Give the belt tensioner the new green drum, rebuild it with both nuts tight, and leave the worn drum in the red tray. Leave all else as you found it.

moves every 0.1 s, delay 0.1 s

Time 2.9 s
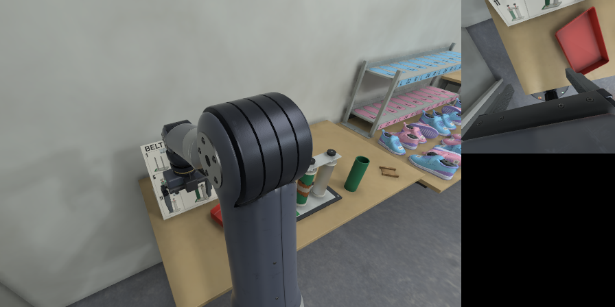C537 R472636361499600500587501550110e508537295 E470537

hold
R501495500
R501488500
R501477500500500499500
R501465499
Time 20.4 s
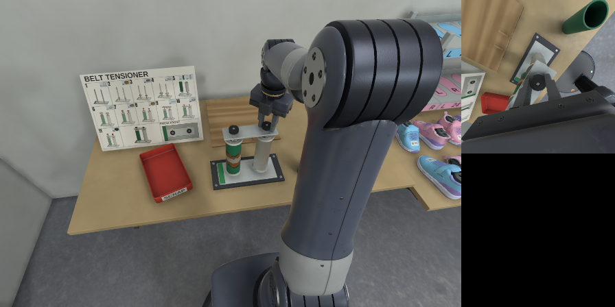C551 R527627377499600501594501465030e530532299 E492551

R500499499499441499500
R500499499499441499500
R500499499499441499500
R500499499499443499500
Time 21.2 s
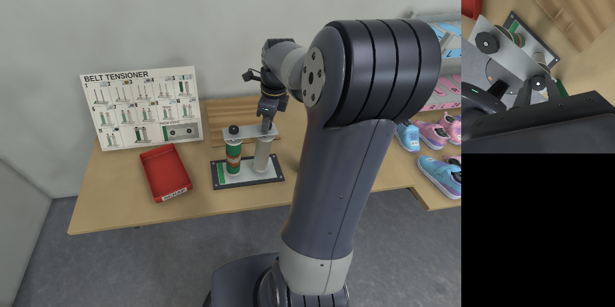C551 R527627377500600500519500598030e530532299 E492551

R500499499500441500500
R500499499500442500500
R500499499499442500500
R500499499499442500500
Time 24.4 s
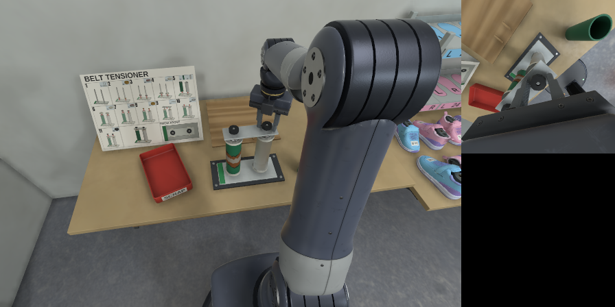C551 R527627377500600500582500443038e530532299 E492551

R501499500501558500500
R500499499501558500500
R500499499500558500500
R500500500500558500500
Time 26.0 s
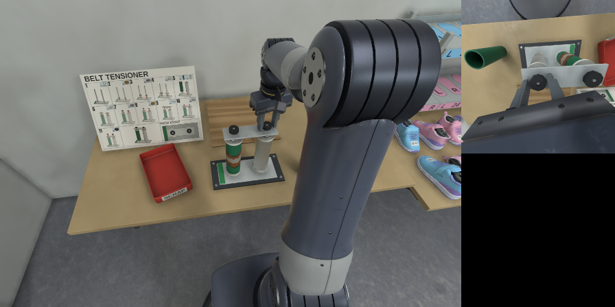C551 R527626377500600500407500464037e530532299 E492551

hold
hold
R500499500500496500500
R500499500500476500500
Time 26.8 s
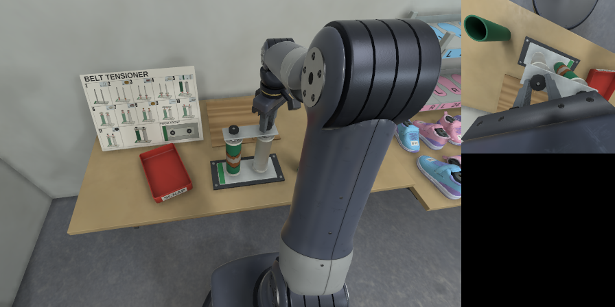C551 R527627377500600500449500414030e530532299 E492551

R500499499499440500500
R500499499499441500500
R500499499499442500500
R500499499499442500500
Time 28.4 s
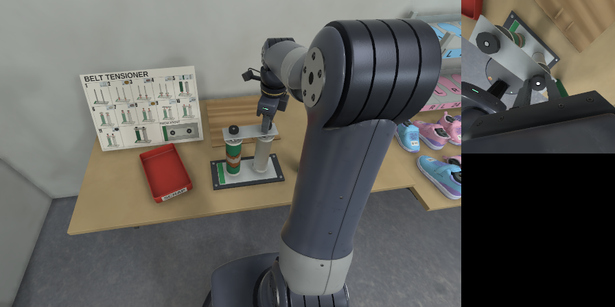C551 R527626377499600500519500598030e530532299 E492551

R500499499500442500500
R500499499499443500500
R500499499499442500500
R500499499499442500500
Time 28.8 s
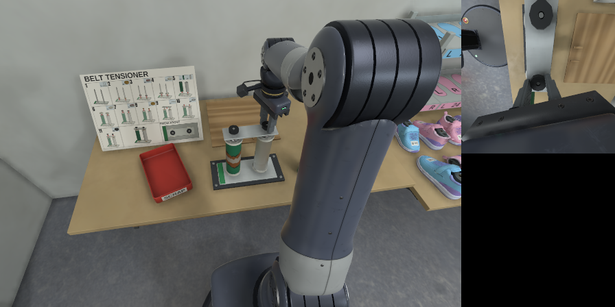C551 R527626377500600500436500577030e530532299 E492551

R500499499499446500500
R500499500500467500500
R500499500500487500500
hold
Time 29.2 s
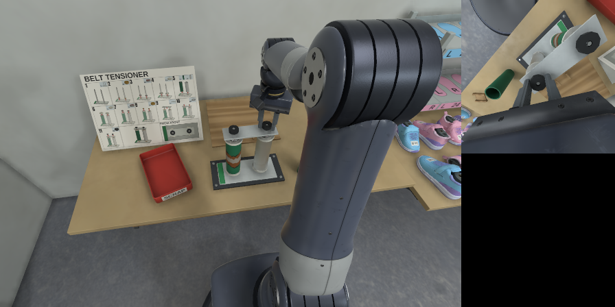C551 R527626377500600500403499526030e530532299 E492551

hold
R500499500500500500510
R500499500500500500508
hold
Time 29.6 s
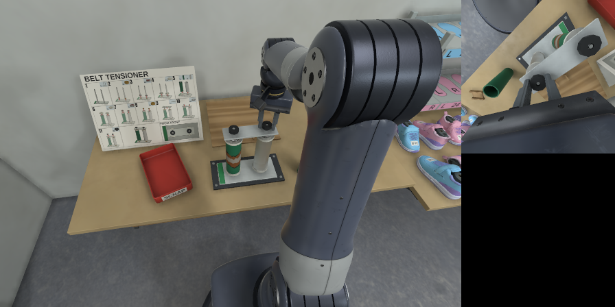C551 R527626377499600500403499524036e530532299 E492551

R501500499
R501500499500505500500
R501500499500525500500
R500499499500546500500
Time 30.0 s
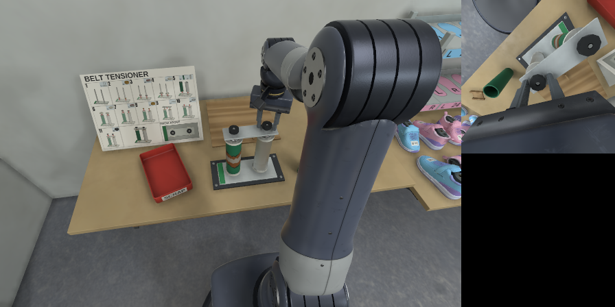C551 R527626377500600500405499531038e530532299 E492551

R500499499500557500500
R500499500500559499500
R501500500500558499500
R501500499501558500500
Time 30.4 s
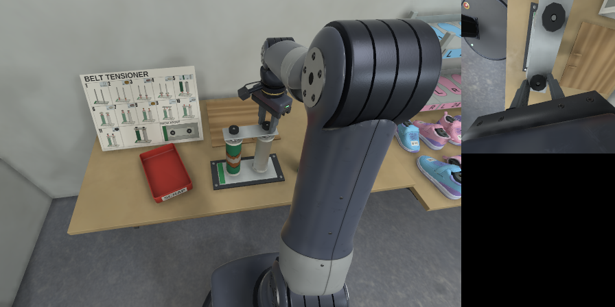C551 R527626377500600500458500591038e530532299 E492551

R501500499501559500500
R501499499500559500500
R500500500500559500500
R500499499501558500500
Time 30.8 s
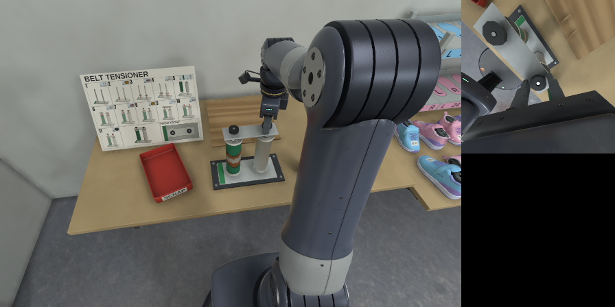C551 R527626377500600500543500590038e530532299 E492551

R500499499501558500500
R501499499500558500500
R501500500500559500500
R500500500501558500500
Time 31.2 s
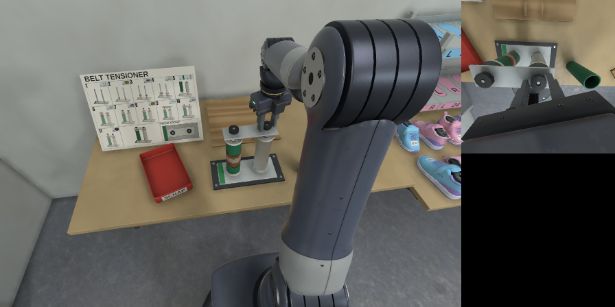C551 R527626377500600500597500526038e530532299 E492551

R500500499501559500500
R501499499500558500500
R501499500500557500500
R500500500501559500500
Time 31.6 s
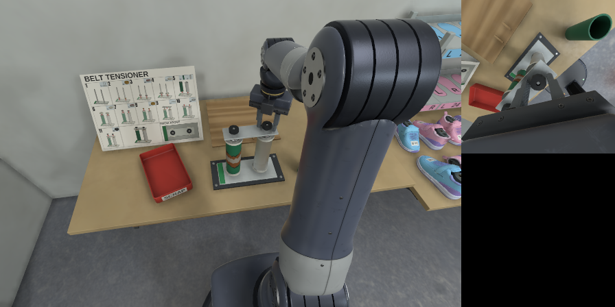C551 R527626377500600500582500442038e530532299 E492551

R500500499501558500500
R500499499500559500500
R501499499500558500500
R501500499501559500500
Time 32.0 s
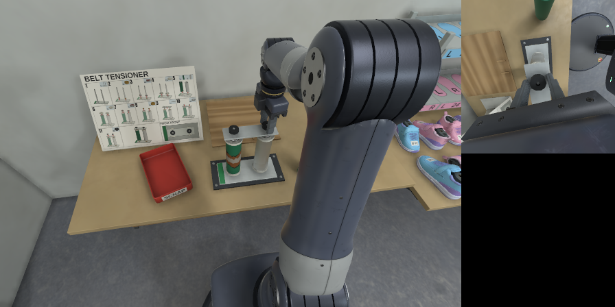C551 R527626377500600500509500400038e530532299 E492551

R501500499501559500500
R500499500500558500500
R500499500500558500500
R500500499501555499500
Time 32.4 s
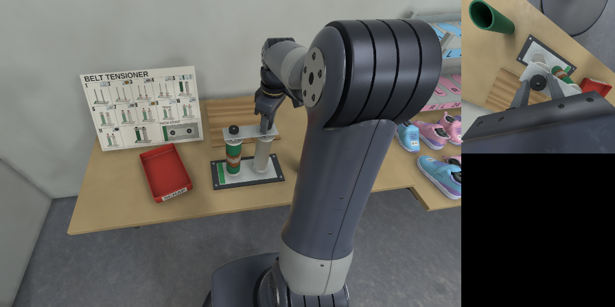C551 R527626377500600500430500429038e530532299 E492551

R500500499501534499500
R500499500500512500500
R501499500
R501500499500500500500
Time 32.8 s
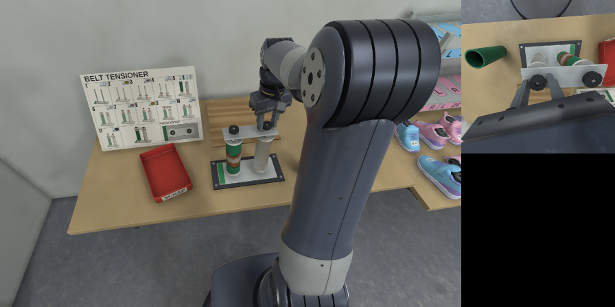C551 R527626377500600500407500463038e530532299 E492551

hold
hold
R501499500500500500482
hold
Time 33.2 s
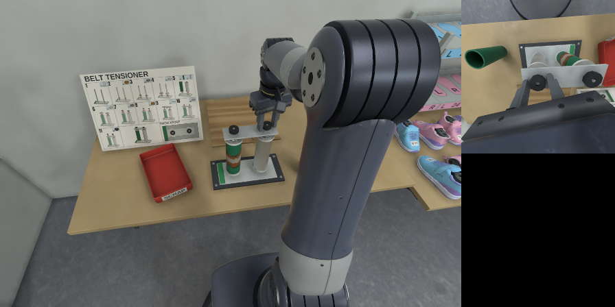C551 R527626377500600500407500463038e530532299 E492551

hold
hold
R500500499500496500500
R500500499500476500500
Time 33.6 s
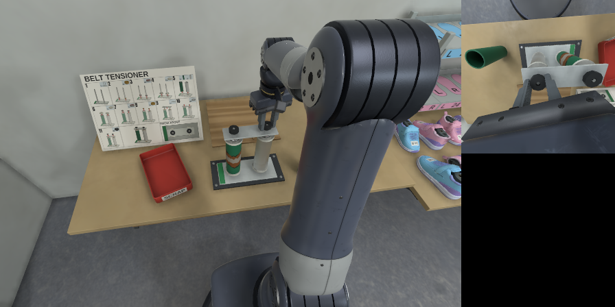C551 R527626377500600500407500463030e530532299 E492551

R500500499500454500500
R500499499499444501500
R500499499499442500500
R500499499499442500500
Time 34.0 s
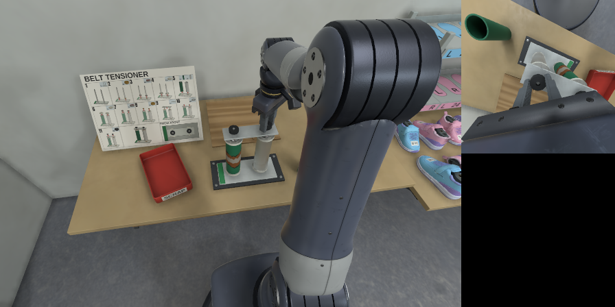C551 R527626377500600500450500414030e530532299 E492551

R500499499499441500500
R500499499499442500500
R500499499499441500500
R500499499499442500500
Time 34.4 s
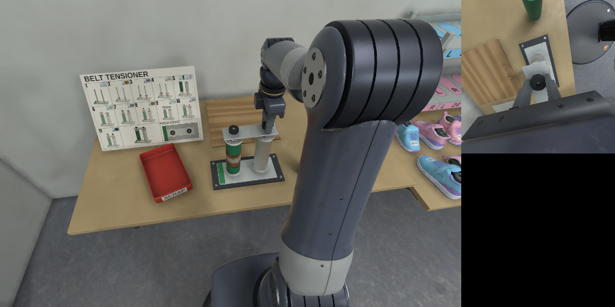C551 R527626377500600501534501406030e530532299 E492551

R500499499498442500500
R500499499498442500500
R500499499499440499500
R500499500499440499500
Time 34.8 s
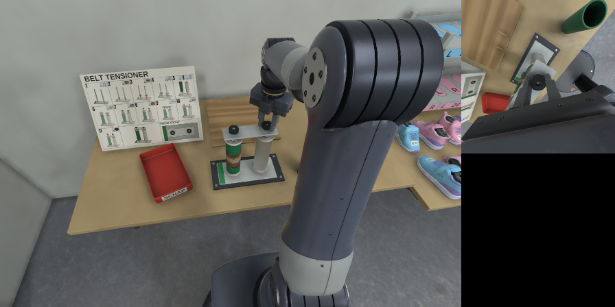C551 R527626377499600501594501466030e530532299 E492551

R500499500499442499500
R500499500499442499500
R500499500499441499500
R500499500500442499500
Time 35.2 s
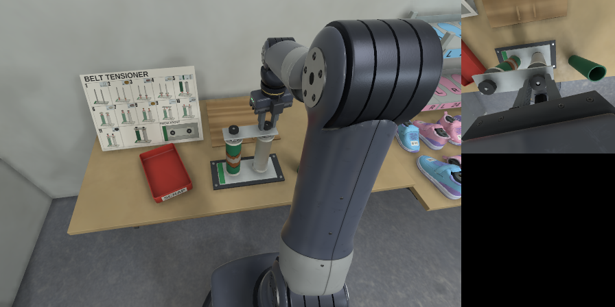C551 R527626377499600500587500549030e530532299 E492551

R500499500500441500500
R500499499500441500500
R500499499500442500500
R500499499499442500500
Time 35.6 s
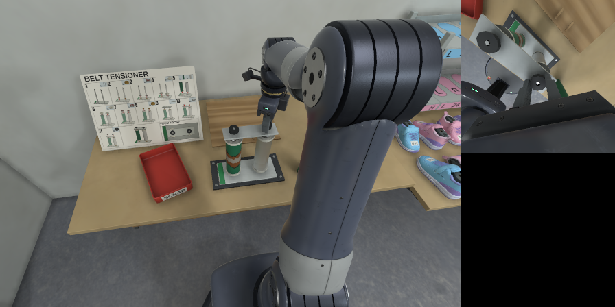C551 R527626377500600500518500598030e530532299 E492551

R500499499499441500500
R500499499500441500500
R500499499499441500500
R500499499499441500500
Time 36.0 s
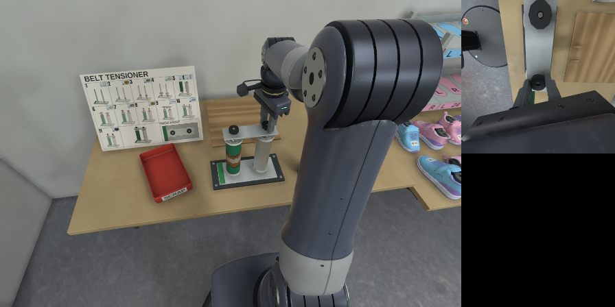C551 R527626377500600500437499577030e530532299 E492551

R500499499499446500500
R500499499499466499500
hold
R500499499500498499500
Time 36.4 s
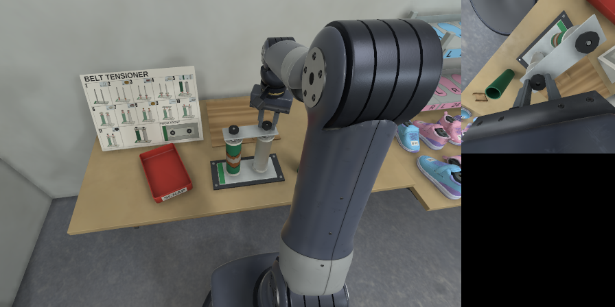C551 R527626377499600500403499525030e530532299 E492551

hold
hold
R500499499500500500510
R500499499500500500508
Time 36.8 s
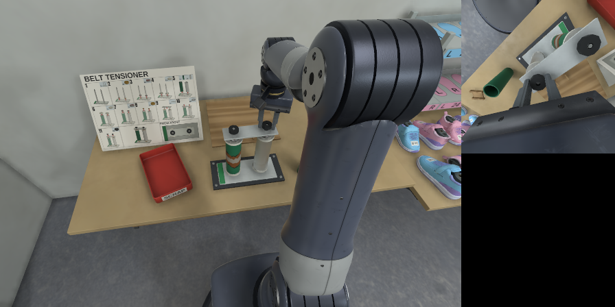C551 R527626377499600500403499525034e530532299 E492551

hold
hold
R501500500500504499500
R501500500500523499500
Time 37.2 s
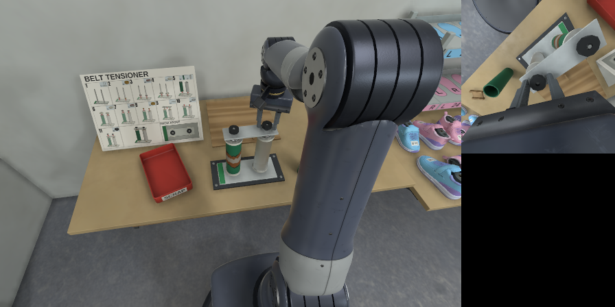C551 R527626377500600500404500527038e530532299 E492551

R500500499500544500500
R500500499500554500500
R501499499500556500500
R501499500501556500500
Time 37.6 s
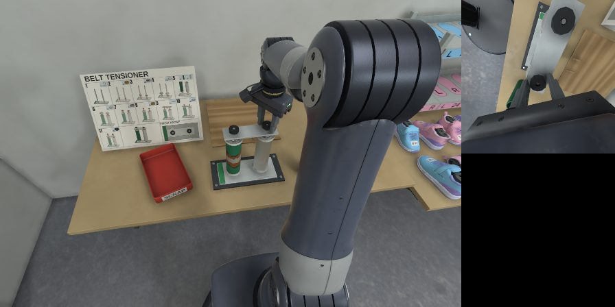C551 R527626377500600500446500584038e530532299 E492551

R501499499501557500500
R500500499500556500500
R500500499500555500500
R500500500500557500500
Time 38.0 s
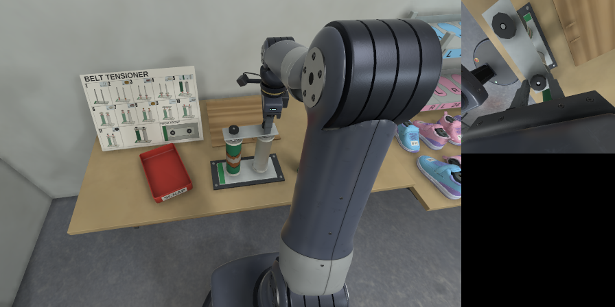C551 R527626377500600500527500596038e530532299 E492551

R501499500501556500500
R501499499501556500500
R501499499500556500500
R500500500500555500500
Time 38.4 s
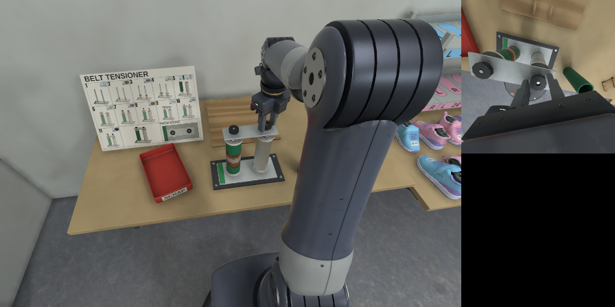C551 R527626377500600500590500544038e530532299 E492551

R500500500500556500500
R500500499501557500500
R501499499501557500500
R501499499500556500500
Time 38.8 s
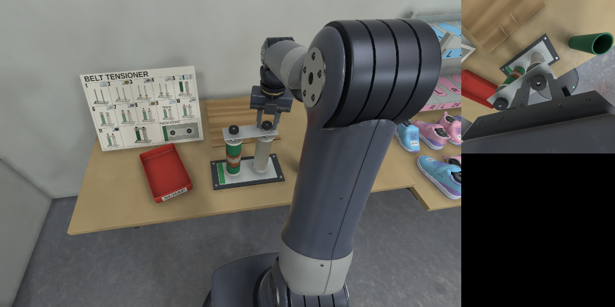C551 R527626377500600500593500463038e530532299 E492551

R501499500500555500500
R500500500500557500500
R500500499501557500500
R500500499501557500500
